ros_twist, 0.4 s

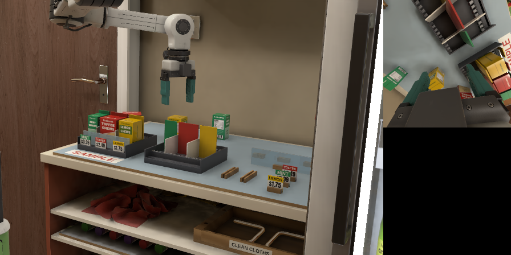R 775 52 171, 0 -1 -100, -92 40 0, 82. Base. Camera -579 -747 436, 85 47 -22, 49 -87 4

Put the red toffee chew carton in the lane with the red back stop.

twist: {linear: {x: 0.063, y: 0.209, z: -0.023}, angular: {x: 0.01, y: -0.01, z: -0.53}}
gripper: {position: 0.082}
cmd_vel: {linear: {x: 0.000, y: 0.000}, angular: {z: 0.000}}
